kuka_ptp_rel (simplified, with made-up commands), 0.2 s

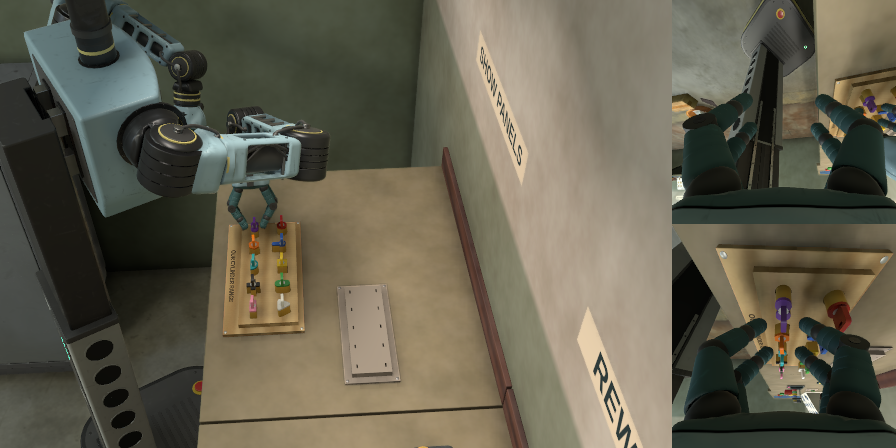R joints 69 0 -109 85 -98 94 -64, 298 -12 74, -20 -40 -89, 90 -44 0, 32, tips 18 -25 130, 19 23 131, -19 20 131, -19 -20 131. L joints 62 78 -97 136 -94 65 9, 230 189 134, -30 -31 -90, 72 -70 0, 64, tips 18 40 131, 19 -40 131, -19 -40 131, -19 40 131. Torso joints 851. Base. Camera -209 -1192 1255, 38 62 -68, 85 -53 -1

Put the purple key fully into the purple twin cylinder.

R: PTP_REL {A1 2.33, A2 0.99, A3 2.00, A4 3.35, A5 2.01, A6 2.31, A7 1.47}
R: GRIP(65.3)
R: SET_thumb({thumb_x 0.0, thumb_y -2.4, thumb_z 0.8})
R: SET_index({index_x 0.0, index_y 2.9, index_z 0.5})
R: SET_middle({middle_x 0.0, middle_y 4.5, middle_z 0.5})
R: SET_ring({ring_x 0.0, ring_y -4.6, ring_z 0.4})
L: GRIP(64.7)
